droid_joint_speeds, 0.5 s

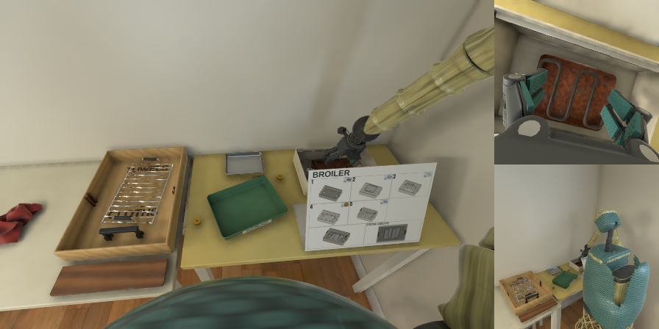R joints 131 31 -1 106 114 12 36, 747 -444 101, 31 1 -95, 2 -100 0, 100. Torso joints 776. Base. Head -4 47. Camera 129 -7 764, 68 -5 -73, -7 -100 0

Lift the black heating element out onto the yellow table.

[-0.14, -0.05, 0.01, -0.09, -0.02, -0.08, 0.07, 0.10, 0.000, 0.000, 0.000, 0.000, 0.00, 0.00]
